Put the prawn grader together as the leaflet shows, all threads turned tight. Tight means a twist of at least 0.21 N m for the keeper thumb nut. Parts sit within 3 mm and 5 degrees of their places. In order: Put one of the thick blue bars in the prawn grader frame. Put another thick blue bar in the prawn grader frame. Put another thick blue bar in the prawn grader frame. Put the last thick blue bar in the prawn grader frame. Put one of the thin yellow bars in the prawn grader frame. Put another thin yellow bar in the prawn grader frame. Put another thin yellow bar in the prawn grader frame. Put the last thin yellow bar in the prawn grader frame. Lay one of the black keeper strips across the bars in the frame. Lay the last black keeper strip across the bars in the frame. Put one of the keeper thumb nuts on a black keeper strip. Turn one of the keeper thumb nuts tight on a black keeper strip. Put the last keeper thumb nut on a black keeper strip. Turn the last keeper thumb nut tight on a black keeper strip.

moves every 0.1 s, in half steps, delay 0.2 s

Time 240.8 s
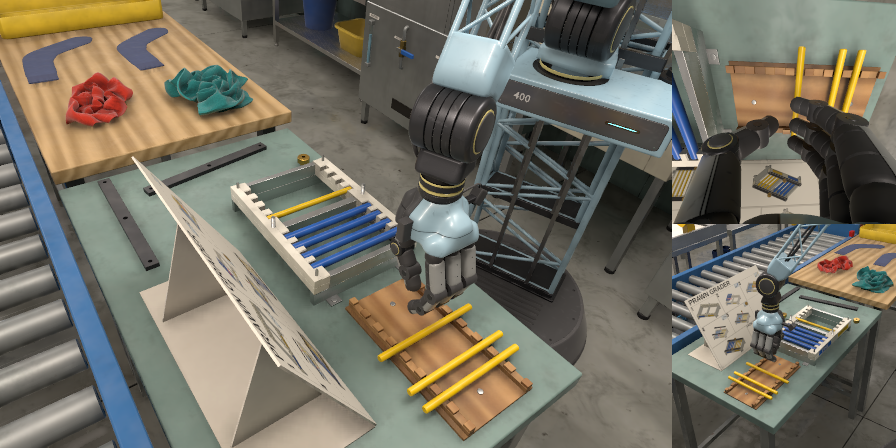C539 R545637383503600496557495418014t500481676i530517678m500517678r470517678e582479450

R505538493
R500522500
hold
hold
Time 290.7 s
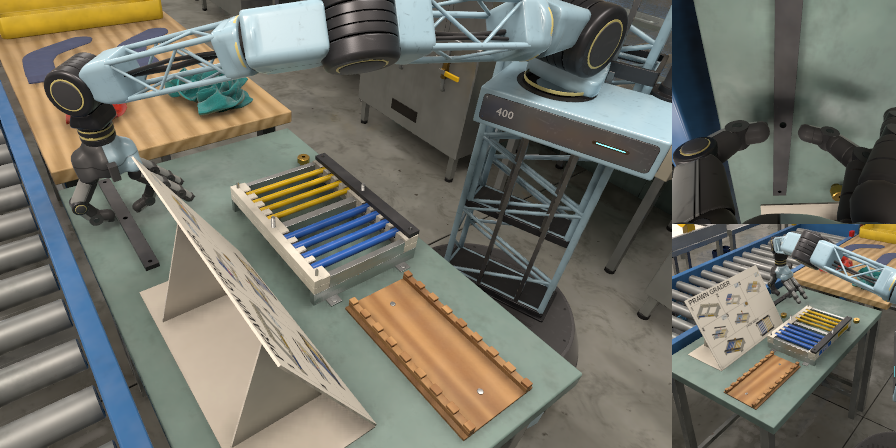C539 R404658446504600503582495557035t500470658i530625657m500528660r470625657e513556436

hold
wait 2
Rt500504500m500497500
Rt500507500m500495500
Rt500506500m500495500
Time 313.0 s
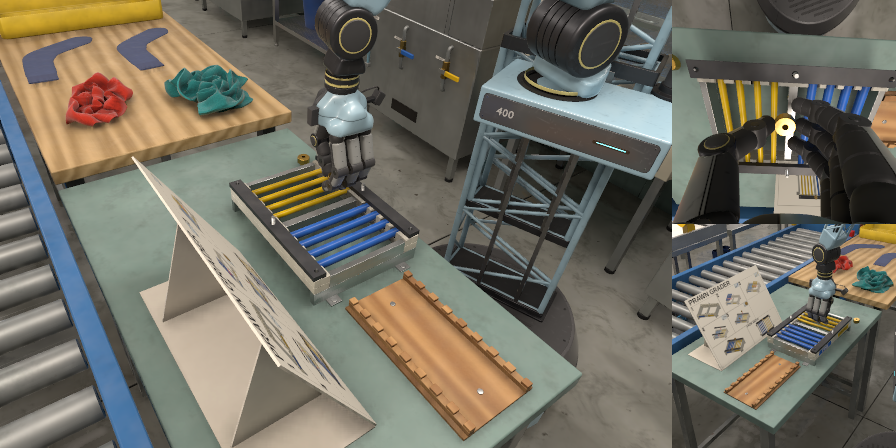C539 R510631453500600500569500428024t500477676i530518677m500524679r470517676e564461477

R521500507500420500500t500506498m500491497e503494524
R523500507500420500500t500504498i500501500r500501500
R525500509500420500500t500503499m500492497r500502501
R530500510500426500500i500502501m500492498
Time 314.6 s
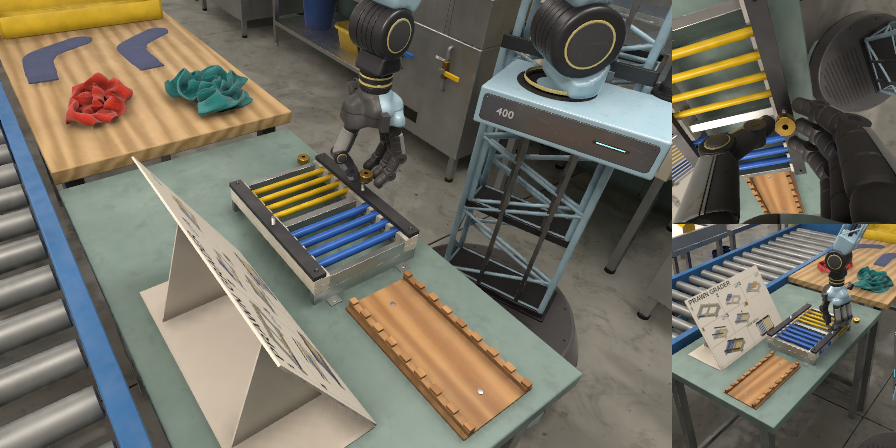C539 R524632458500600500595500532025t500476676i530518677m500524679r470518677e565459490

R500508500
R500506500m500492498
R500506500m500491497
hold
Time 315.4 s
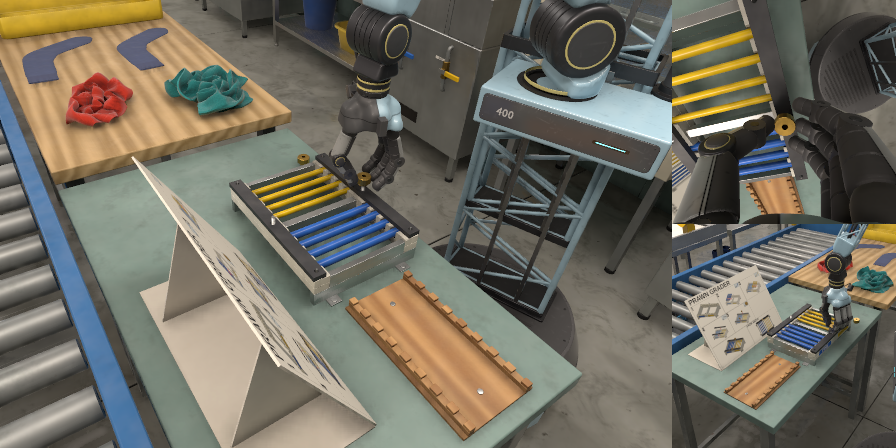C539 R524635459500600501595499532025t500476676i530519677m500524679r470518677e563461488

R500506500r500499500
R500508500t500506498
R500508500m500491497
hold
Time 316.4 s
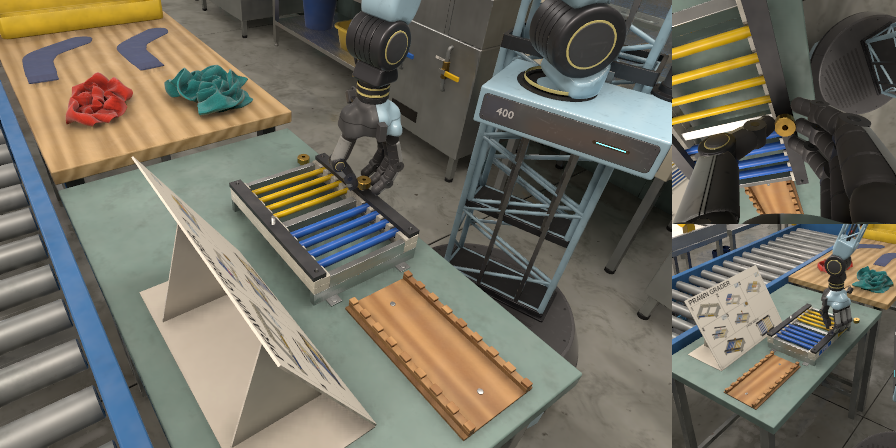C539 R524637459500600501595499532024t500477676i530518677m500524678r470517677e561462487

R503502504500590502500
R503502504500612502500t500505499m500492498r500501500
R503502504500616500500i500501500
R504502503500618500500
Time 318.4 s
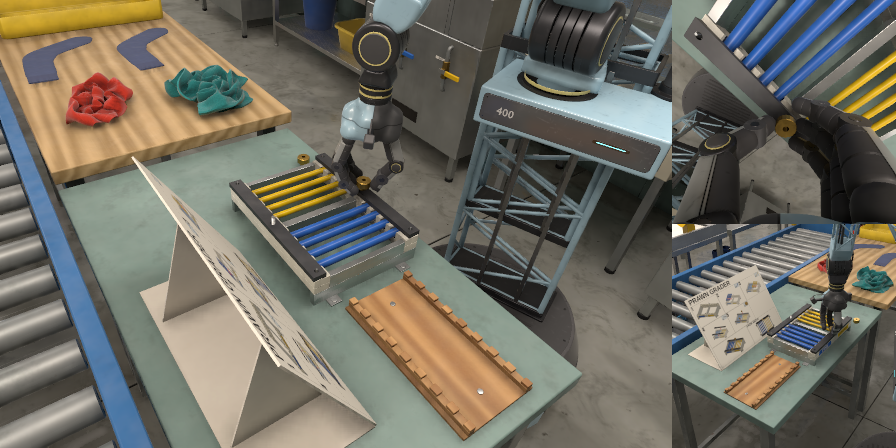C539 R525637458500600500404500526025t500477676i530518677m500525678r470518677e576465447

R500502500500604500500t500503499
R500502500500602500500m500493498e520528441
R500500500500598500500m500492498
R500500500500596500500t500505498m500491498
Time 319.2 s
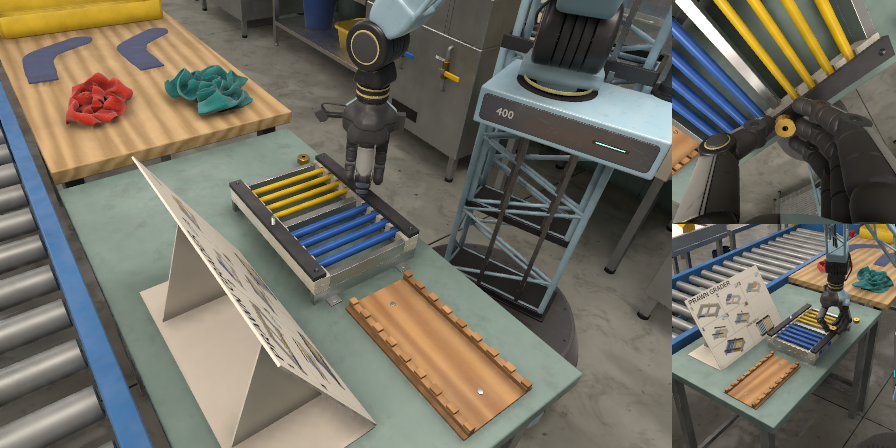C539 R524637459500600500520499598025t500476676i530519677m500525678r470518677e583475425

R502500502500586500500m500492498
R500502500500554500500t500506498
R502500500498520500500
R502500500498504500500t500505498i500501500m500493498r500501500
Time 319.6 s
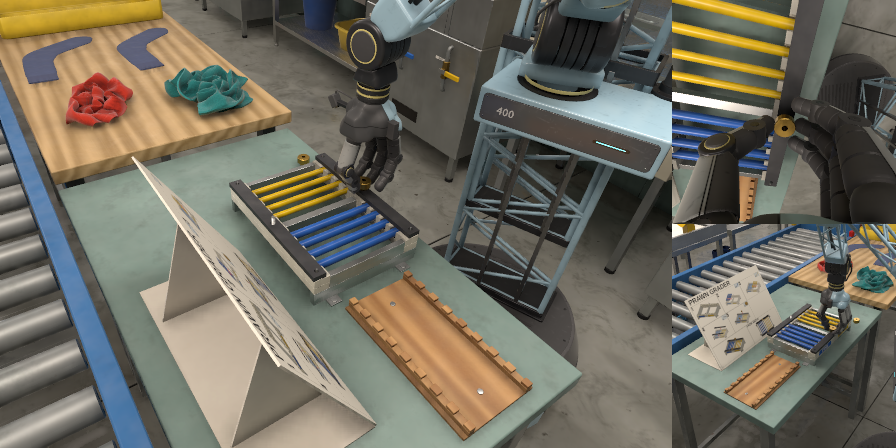C539 R523637459500600501577499563025t500476676i530518677m500524679r470517677e587482414

Rt500504499
Rt500503499m500495499
Rt500501500m500498500
R500500498t500500499m500501500
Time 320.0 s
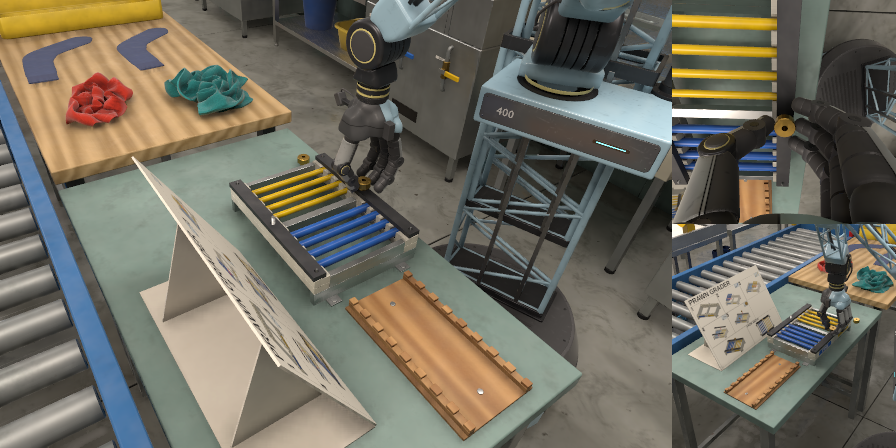C539 R524637459500600500583500556025t500476676i530518677m500524679r470518677e587482414

R500498498t500499500
Ri500501500m500501500r500501500
R500496500t500499500
R502496500500494500500t500497500i500503500m500503500r500503500
R504496499500462500500t500494500i500508500m500506499r500509500
R506496501500428500500i500509501r500510501e499474534
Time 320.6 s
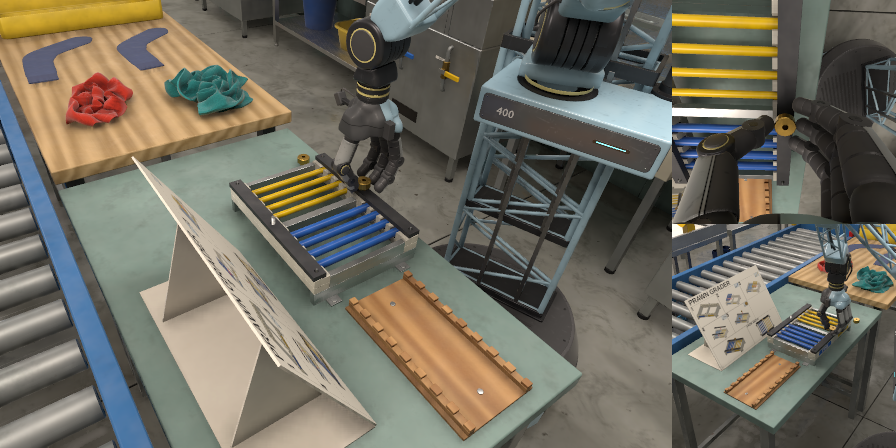C539 R524637459500600500583500556029t500474676i530519677m500526679r470519677e587482414

R504494501500412500500m500502500
R502498500502408500500m500499500
R500498500502406500500i500502500
R498500500500406498500
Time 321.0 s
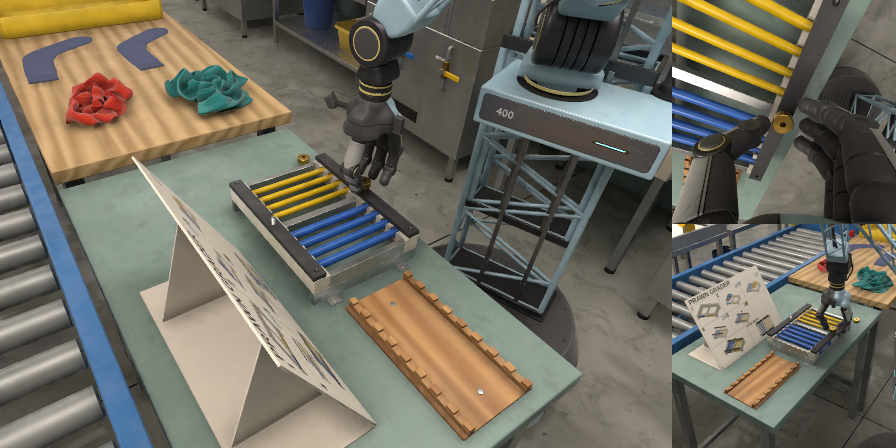C539 R525636459500600500551500586039t500469676i530528678m500531678r470528678e587477420

R500500500500406498500
R500500500500404500500
R500498500500400500500e482476549
R500498502500398500500
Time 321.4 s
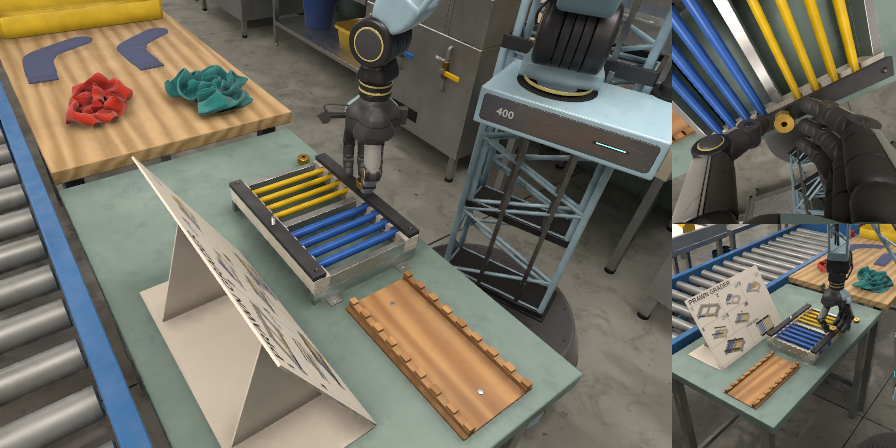C539 R524636459500600501482499598038t500468676i530529678m500530678r470529678e583471431

R500500500500398498500
R500500500500396498500
R500500500500396500500
R500500500500394500500
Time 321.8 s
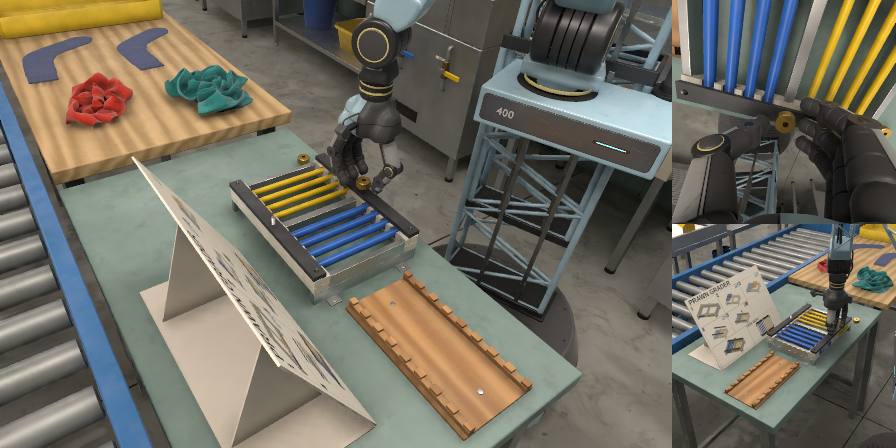C539 R525636459500600501419500559038t500468676i530529678m500530678r470529678e579466442

R500500500500392498500e485490542
R498498500500390498500
R500500500500390498500
R500500502500390500500
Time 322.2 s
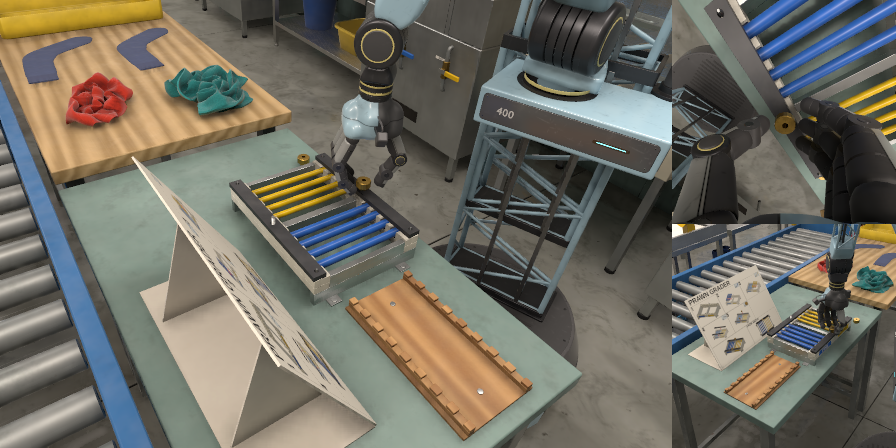C539 R524636459500600501401500483038t500468676i530529678m500530678r470529678e575463453

R500500500500390500500
R502500500500390500500
R500500500500392500500
R500500500500392498500
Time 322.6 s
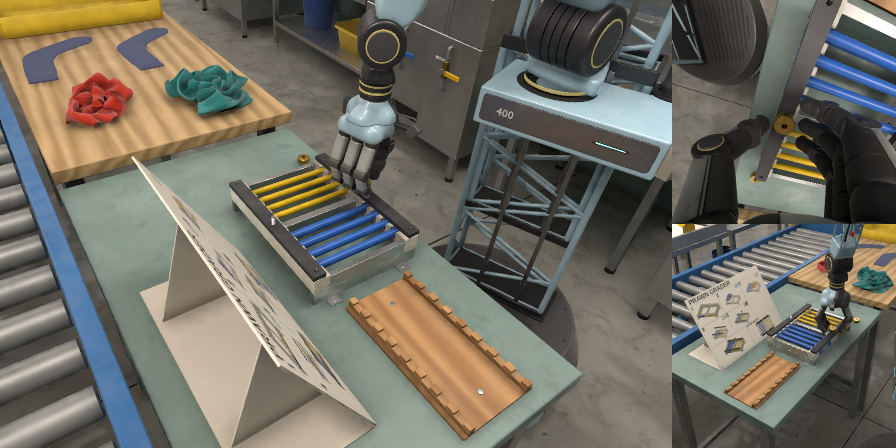C539 R525636459500600501446500416038t500468676i530529678m500530678r470529678e572461462

R500498500500390498500e486498532
R500498500500390500500
R500500500500390500500
R500502500500390500500
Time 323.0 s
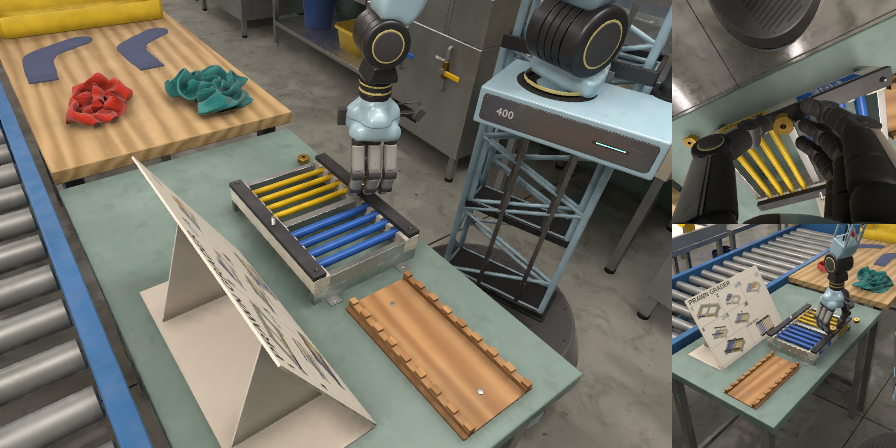C539 R525636459500600500525500403038t500468676i530529678m500530678r470529678e569460471

R500500500500390500500
R500502500500390500500
R500506500500392500500
R500508500500416500500
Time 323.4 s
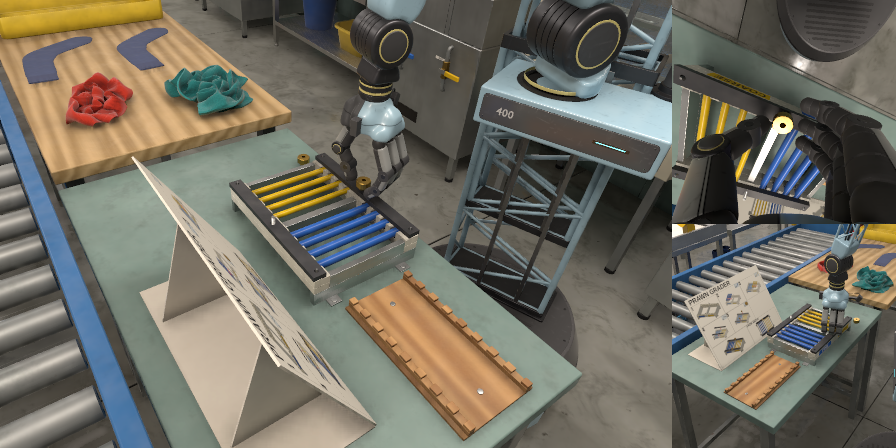C539 R524636459500600500588500453038t500468676i530529678m500530678r470529678e566460479

R500504500500458500500
hold
hold
Rt500503500i500499500m500497500r500498500
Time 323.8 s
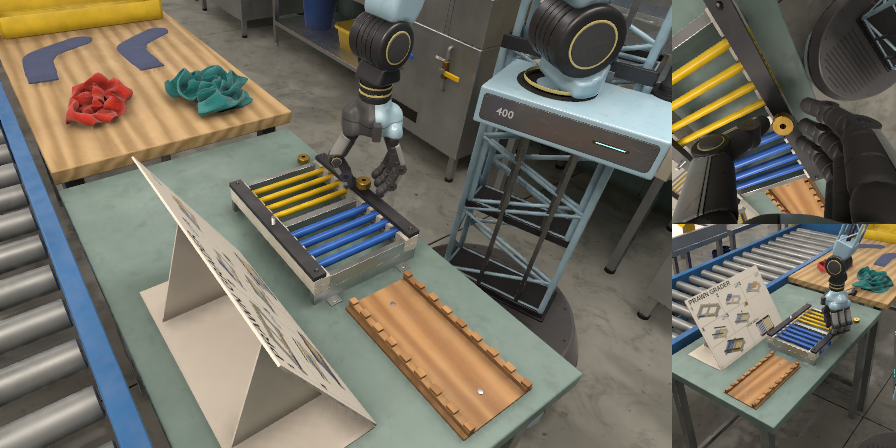C539 R524637459500600500599500511038t500468676i530529678m500530678r470529678e562461484

R500500500500502498500t500506500i500495500m500494500r500495500
Rt500506500r500495500
Rt500506500i500495500m500494500r500495500
Rt500501499i500495500m500494500r500495500
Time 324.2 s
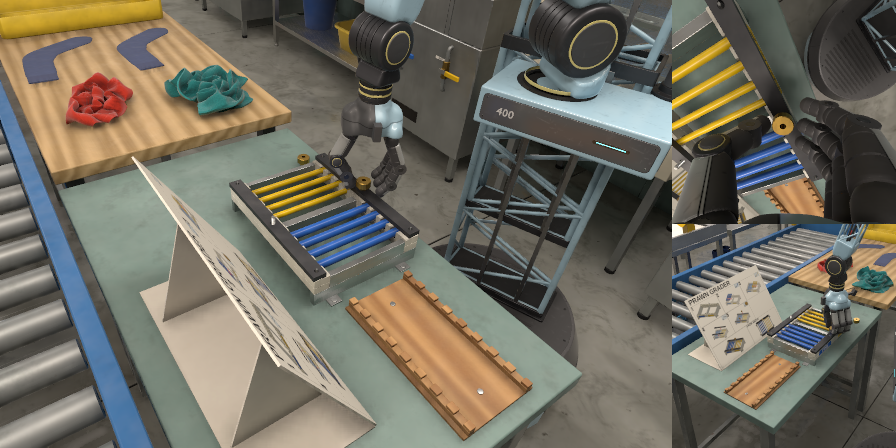C539 R524637459500600500599500511034t500471676i530528678m500528678r470527678e562462485

Ri500495500
Rt500508497i500499499m500497498r500498499
R500500498500508500500t500518494i500495498m500493497r500494498
R500500498500546500500t500526490i500491496m500488495r500490496
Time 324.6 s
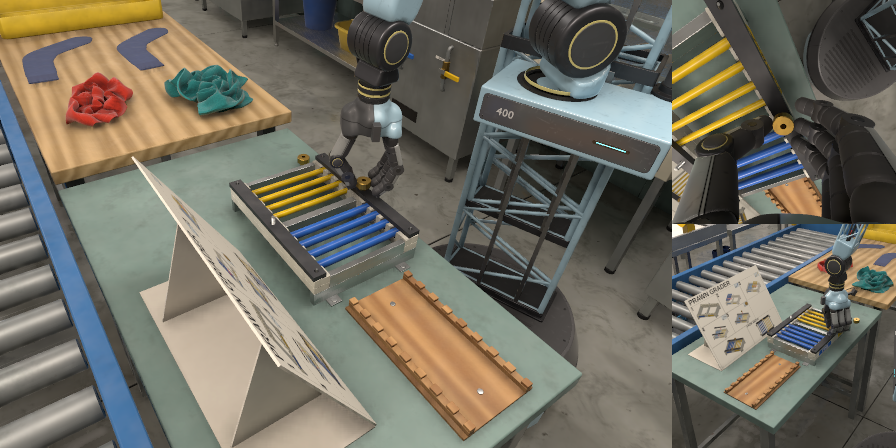C539 R524637459501600500599499510027t500473676i530522678m500523679r470521678e562462485

R502500500500586500500t500526489i500491497m500486495r500490496
R504498499500608500500t500524490m500484495
R506498499502612500500t500521492i500498500m500484495r500498500e520496451
R506498499502612500500t500518493i500501501m500485496r500501501
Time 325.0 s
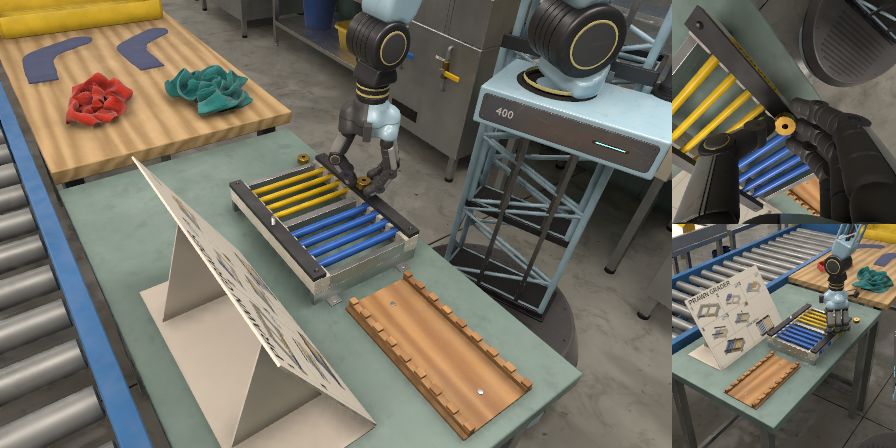C539 R524637459501600500598499478023t500478675i530514675m500524678r470512675e563462482

R506498497500612500500t500516494i500502501m500486496r500503501
R506500497500612502500t500514495i500503501m500488496r500503501
R506500497502612500500t500513495i500503501m500489497r500504501
R503498496502612500500t500511496i500503501r500503501
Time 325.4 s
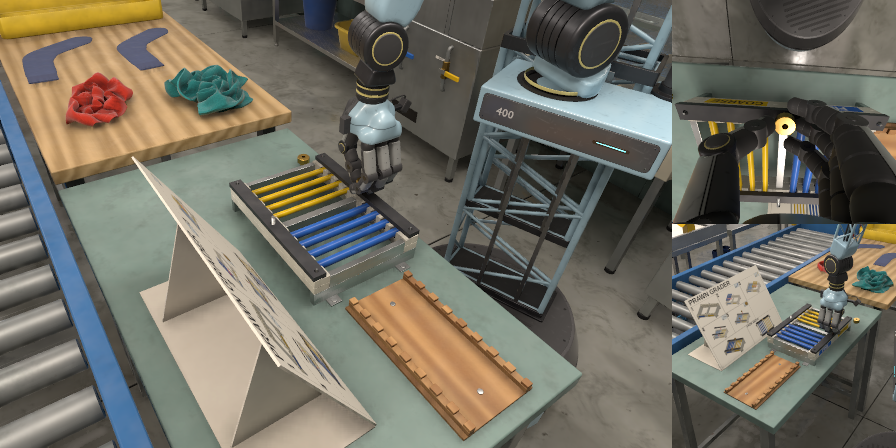C539 R524637459501600500550500414024t500477676i530513675m500524678r470511675e566461474

R503500496500612500500m500490497e520504451
R503500496500612500500t500512496
R501500496500612500500t500513496
R501500496500612500500m500489497
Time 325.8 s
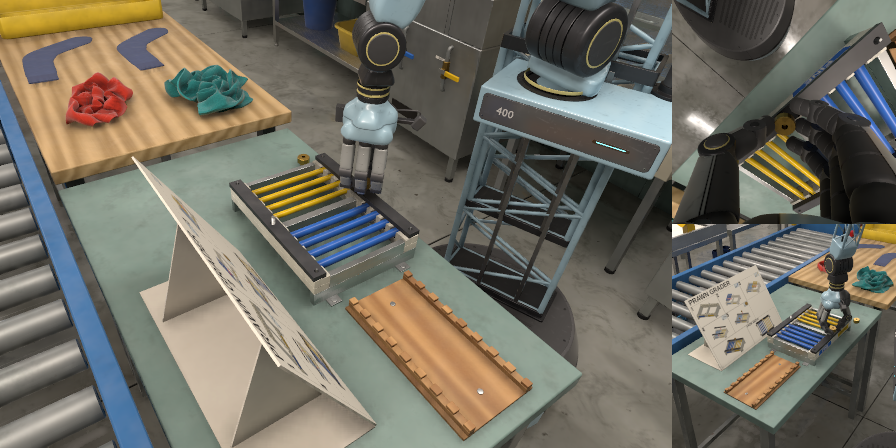C539 R524637459501600500471500404024t500477676i530516676m500524678r470515676e569462465

R501498496500614502500
R501500496502614502500
R499500496500612500500t500512496
R497500496500610500500t500510496i500501500
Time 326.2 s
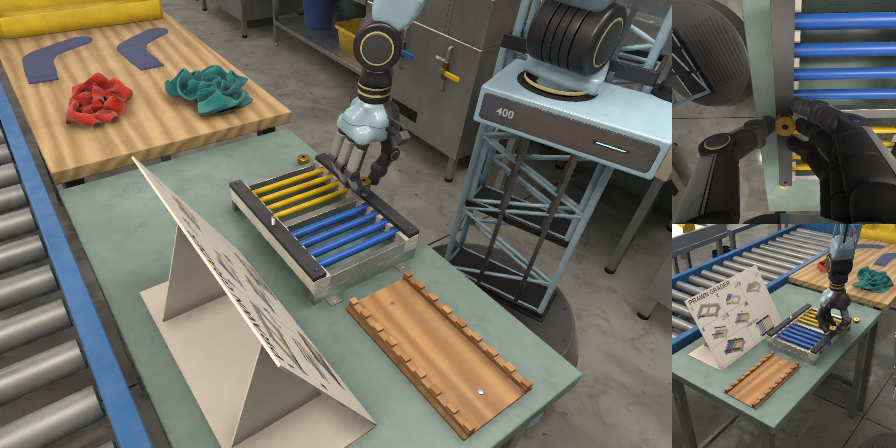C539 R524637459500600500410500457024t500477676i530516676m500524679r470515676e573463456

R498500498500608500500t500509497m500489497r500502501e521516443
R498500498500606500500t500508497i500502501
R498500498500606500500
R498500500500604502500i500501500
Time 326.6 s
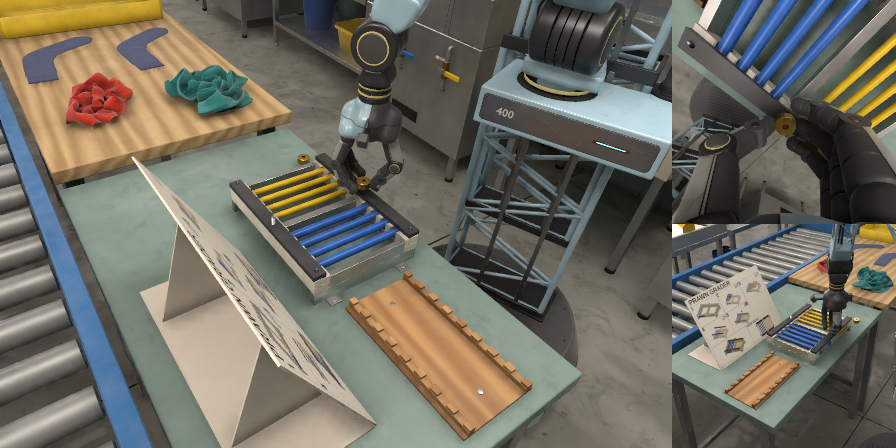C539 R525637459501600500407501537024t500477676i530517676m500525679r470515676e576466445

R500500500502602502500
R500500500500600500500
R500500500500598500500t500511497i500499500m500489497r500499500e519528443
R500500502500596500500t500512496i500498500m500488496r500498500
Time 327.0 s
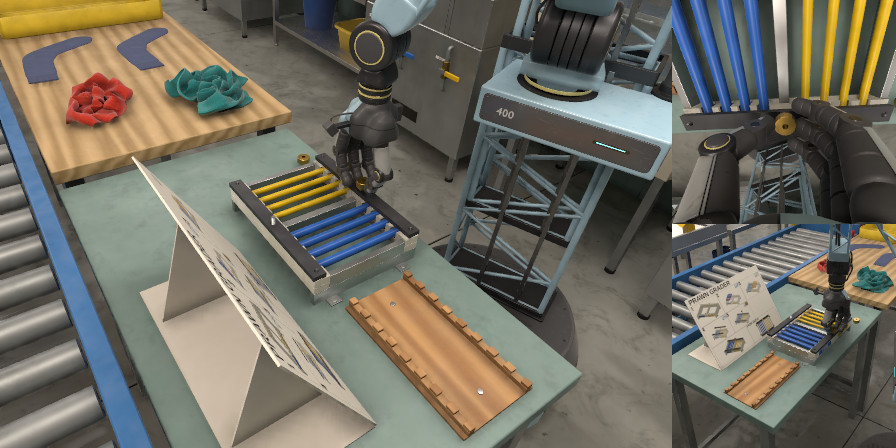C539 R524637459500600501459500591024t500477676i530518676m500524679r470517677e580470434

R500500500500594500500
R500500502500592500500t500511496i500499500r500499500
R502500502500592500500t500509497i500501500m500490497r500501500e521534449
R502500502502592500500t500508497m500491497
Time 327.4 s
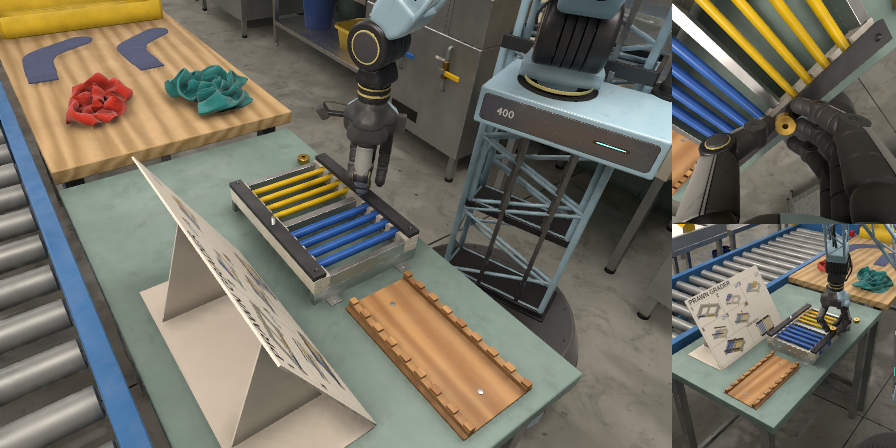C539 R524637458501600500530500595024t500477676i530517676m500525679r470515677e584476423

R502500502502570500500i500502500r500502500
R504500501500534500500m500490497
hold
R504500501500500500500t500511497i500499500m500489497r500499500
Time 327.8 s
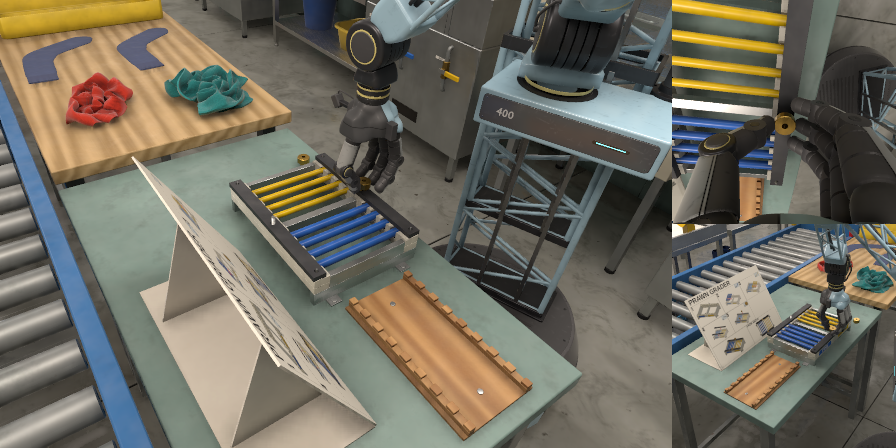C539 R524637458501600501580499559025t500477676i530518676m500524679r470516677e588483413

Rt500513496i500498500r500498500
Rt500506498i500499500m500494498r500499500
R502498502t500499500i500501500m500500499r500501500
Ri500502500m500501500r500502500
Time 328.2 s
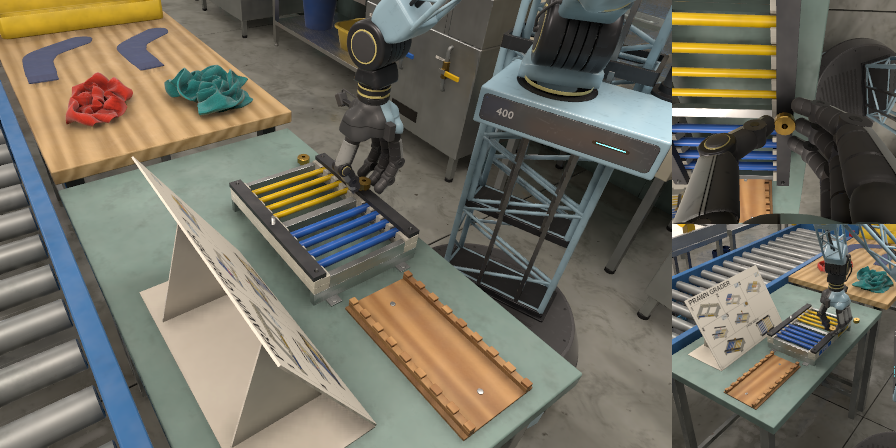C539 R524637459500600500583500556024t500476676i530517676m500524679r470516677e588483413

R502496502t500499500i500502500r500502500
R502496500i500502500m500501500r500502500
Rt500499499i500502500m500502500r500502500
R502498500500480500500t500495499i500506500m500505500r500506500
R500498502500442500500t500493499i500508501m500505500r500509501
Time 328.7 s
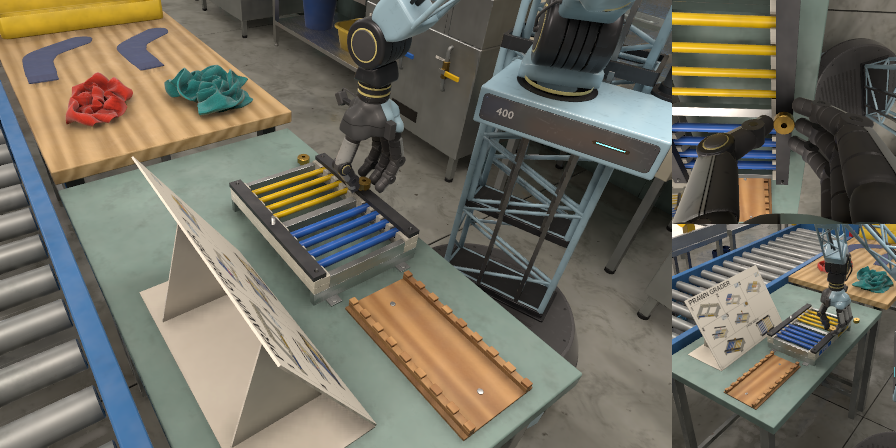C539 R524637459500600500583499556028t500474677i530519676m500525679r470518677e588483413

R500496502500416500500i500507501m500503499r500509501
R500498502500408498500t500498500i500505501e484468545
R500500500500408498500i500503501
R500500500500408500500
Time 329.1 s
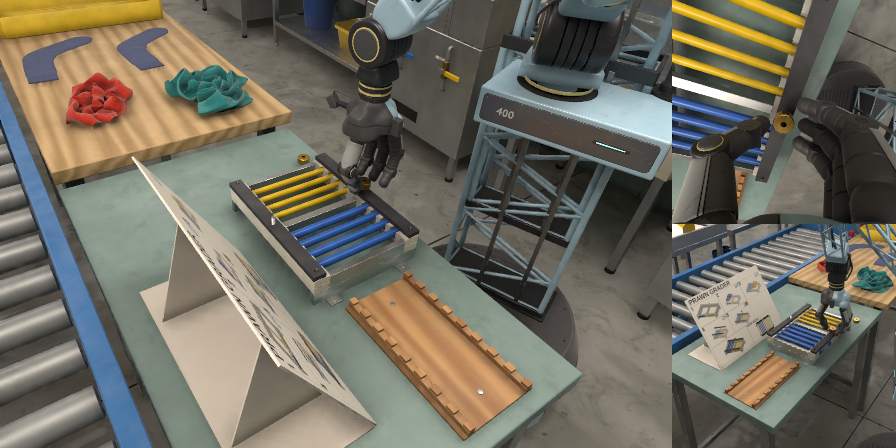C539 R524636459500600501557499582039t500468676i530526677m500530678r470526677e587478419

R500498500500406500500r500501500
R500498500500404500500e484474549
R498500498500402498500m500499500
R500500500500400498500
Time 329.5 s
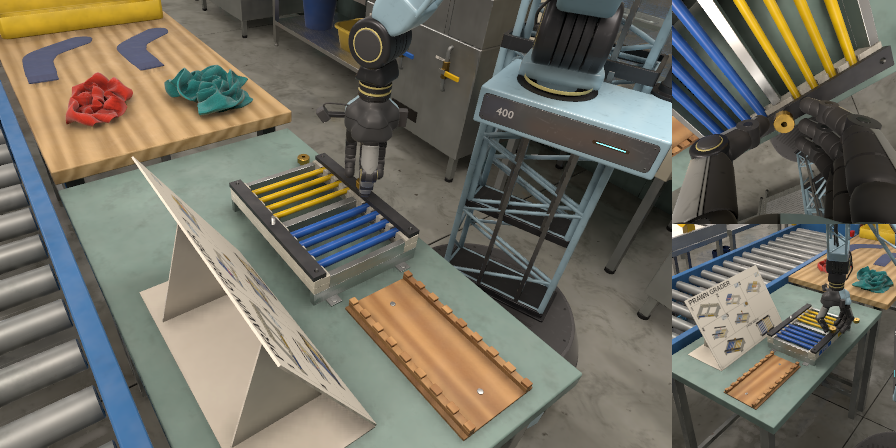C539 R525636459500600501491499600039t500468676i530529678m500530678r470528677e583472429

R500500500498400500500
R500500500498400500500e482482549
R500498500500398498500
R500500500500396498500
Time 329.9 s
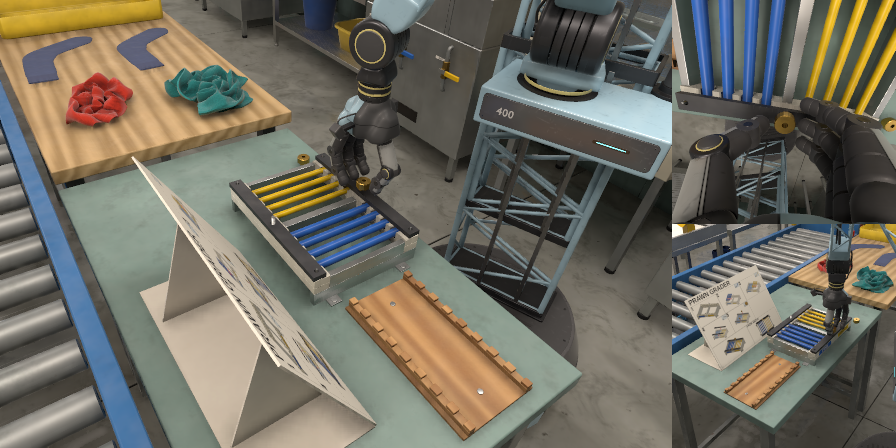C539 R524636459500600501426500567038t500468676i530529678m500529678r470529678e579467440

R500500502500394500500
R500500502500392500500
R500498498500390500500
R500500500500390498500
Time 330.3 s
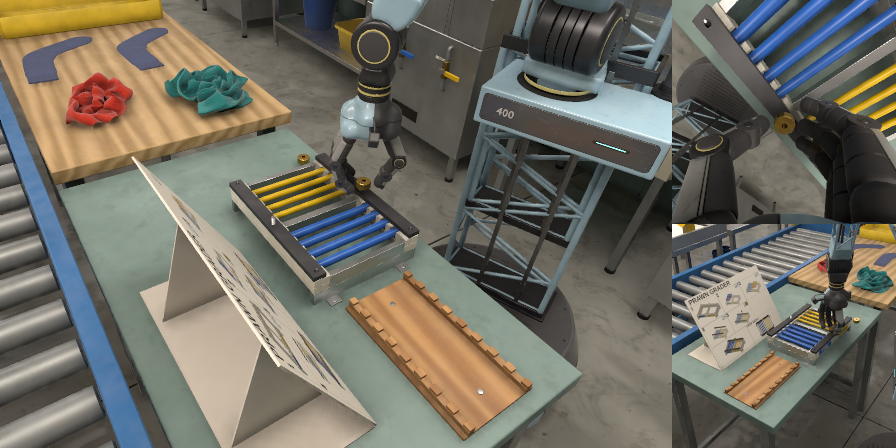C539 R524636459500600501400500495038t500468676i530529678m500529678r470529678e575464450

R500500502500390498500
R500500500500390500500
R500498500500390500500e487494538
R500500500500390498500
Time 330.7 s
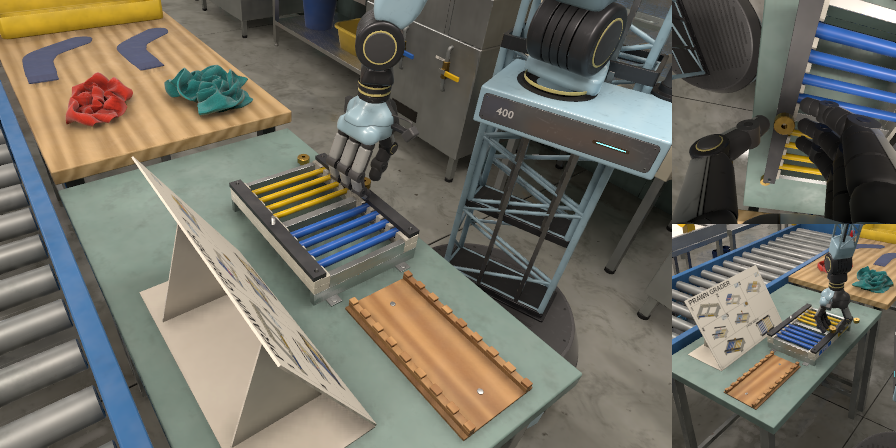C539 R524636459500600501436501423038t500468676i530529678m500529678r470529678e572462460

R500500500500392498500
R498500500500392498500
R500498500498390500500
R500500500498390500500e489500536
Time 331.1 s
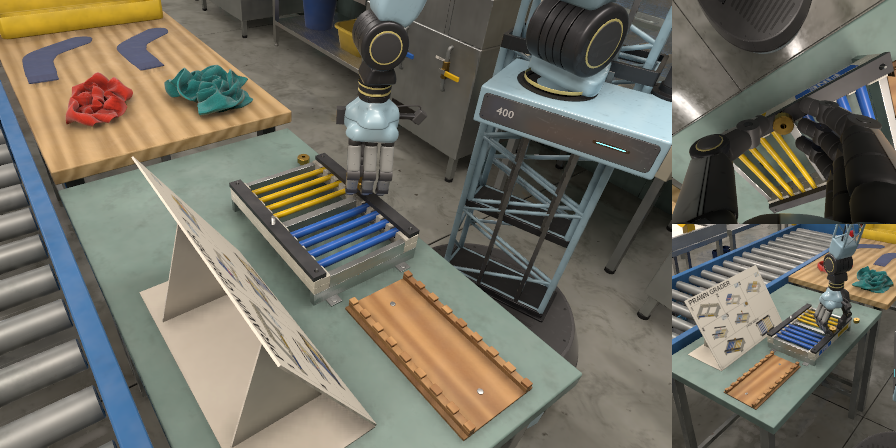C539 R524636459501600501513501401038t500468676i530529678m500529678r470529678e569461469

R500500500500390500500
R500500498500390500500
R500504500500390498500
R500508502500396498500
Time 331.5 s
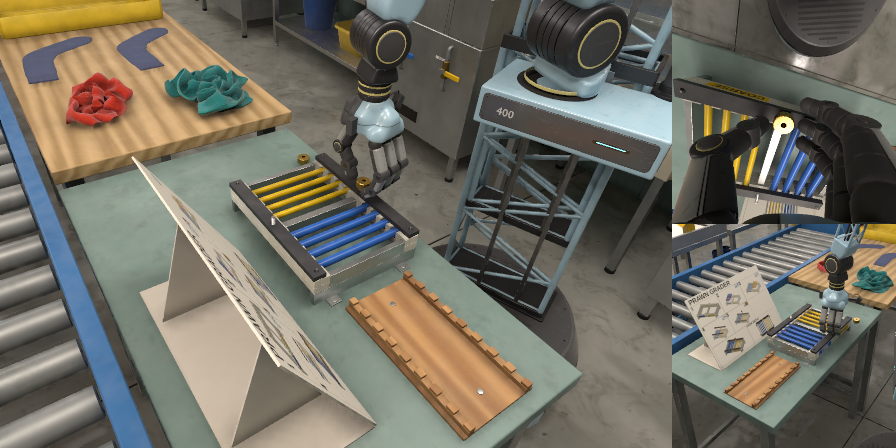C539 R524636459500600500582500443038t500468676i530529678m500529678r470529678e566461476

R500506500500432500500
hold
hold
hold
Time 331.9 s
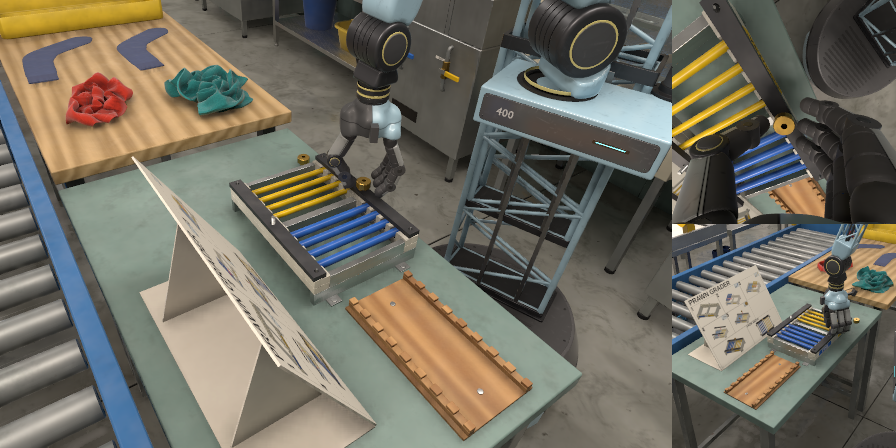C539 R524637459501600501600499510038t500468676i530529678m500529678r470529678e562462484

R500502498t500501500i500499500
R502502498498500500500t500505500i500495500m500496500r500496500
Rt500508500m500493500r500493500
Rt500505500i500495500m500496500r500496500
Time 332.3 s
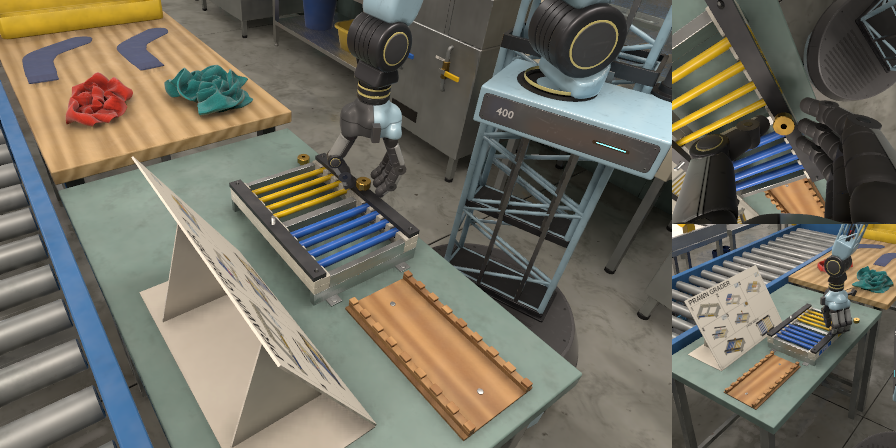C539 R524637459500600501599499511038t500468676i530529678m500529678r470529678e562462484

Rt500505500i500495500m500496500r500496500
Rt500499500i500495500m500496500r500496500
Rt500499500
R500500500500508500500t500510497i500497499m500497499r500498499
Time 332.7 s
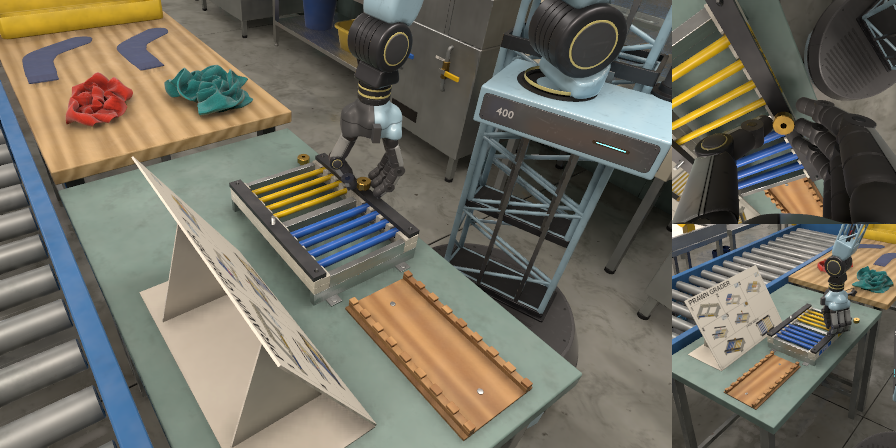C539 R524638458500600500599500511027t500474676i530523678m500524678r470524678e562462484

R500500500500546500500t500521492i500493497m500492497r500494497
R500500500500586500500t500528488i500489495m500487495r500490496
R504500499500606500500t500525489
R506498501500612500500t500523490i500494498m500484495r500494499
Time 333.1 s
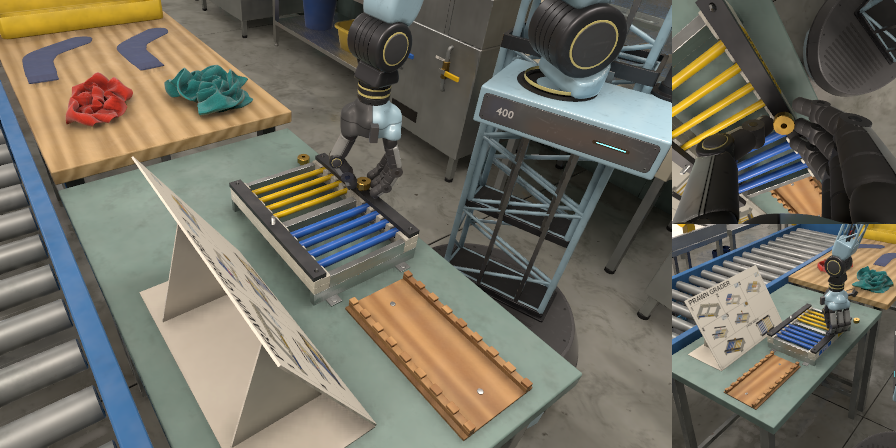C539 R524638458500600500600500497024t500476675i530518677m500524678r470519676e562462483

R508498499500612500500t500521491i500498500m500485495r500498500
R508500499500612500500t500520492i500501501r500500501e520500451
R508498497500612498500t500518493m500487496r500502501
R507498495502612498500t500516494i500503501r500503501
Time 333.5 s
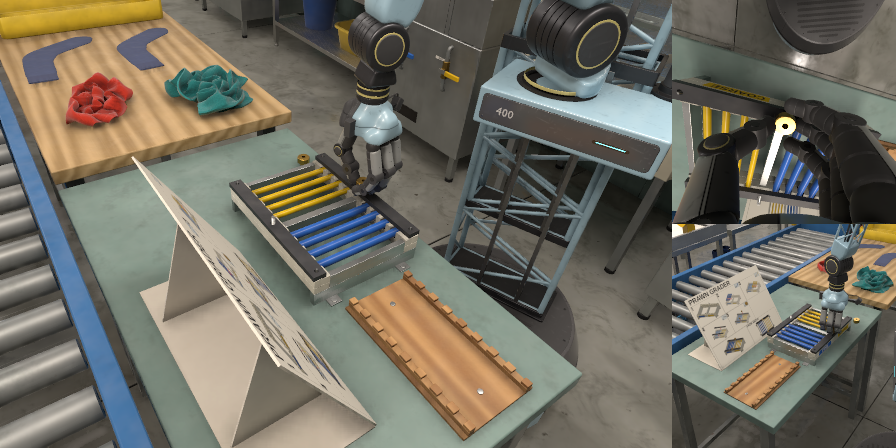C539 R523638459500600499567500426023t500478675i530509673m500524678r470511674e565461476

R507500495502612500500t500515495m500489497r500503501
R507500495500612500500t500514495i500503501r500503501
R505500495500610500500i500502501m500490497
R503500496500610500500t500514495i500502501
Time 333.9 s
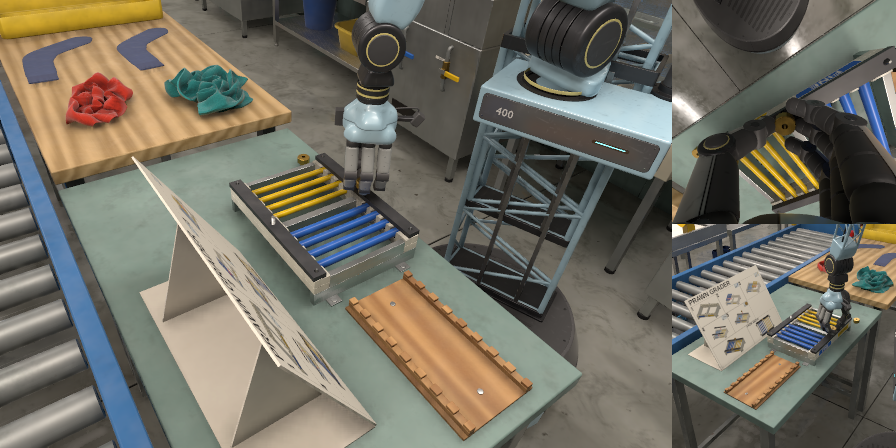C539 R524638459500600500490500400024t500477675i530511674m500524678r470513675e568462466

R503500494500612500500t500513495
R501500494500612500500t500512496r500501500e521510447
R501500494500612500500
R501500494500610500500t500511496
